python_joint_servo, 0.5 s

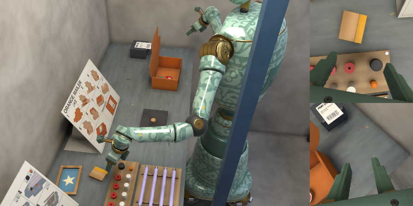R joints 13 -5 8 134 45 -129 37, 453 -263 1027, 64 0 -77, -1 -100 0, 34. L joints -24 47 51 76 89 -93 -5, 227 716 901, 31 6 -95, 20 -98 0, 79. Torso joints 399. Base. Camera -393 1260 1968, 44 -60 -67, -80 -60 1
right.servo_j([0.235, -0.095, 0.133, 2.342, 0.794, -2.251, 0.653])
right.gripper.move(0.034)
left.servo_j([-0.422, 0.829, 0.899, 1.326, 1.552, -1.627, -0.086])
left.gripper.move(0.079)
torso.move(0.399)
base.move(0.000, 0.000, 0.000)

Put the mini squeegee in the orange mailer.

left.servo_j([-0.405, 0.819, 0.957, 1.244, 1.562, -1.582, -0.218])
